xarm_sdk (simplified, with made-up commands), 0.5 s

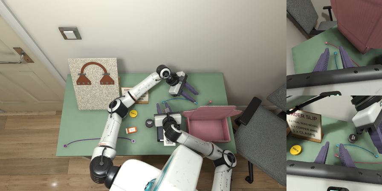R 479 138 88, 62 41 -67, 53 -84 -2, 37. L 605 -6 88, 6 -78 -62, -100 -3 -5, 37. Base. Camera 87 71 1165, 34 16 -92, 43 -90 0
right.set_servo_cartesian([478.8, 137.9, 88.1, -178.3, -48.1, 31.1])
right.set_gripper_position(247)
left.set_servo_cartesian([605.5, -6.3, 87.5, -175.6, -51.3, -91.6])
left.set_gripper_position(245)
base.move(0.0, 0.0, 0.0)

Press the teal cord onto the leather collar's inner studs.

right.set_servo_cartesian([517.3, 137.8, 51.2, -179.9, -45.5, 21.0])
left.set_servo_cartesian([618.7, -16.7, 50.3, -179.4, -47.7, -88.9])
base.move(-0.1, 0.0, 0.0)
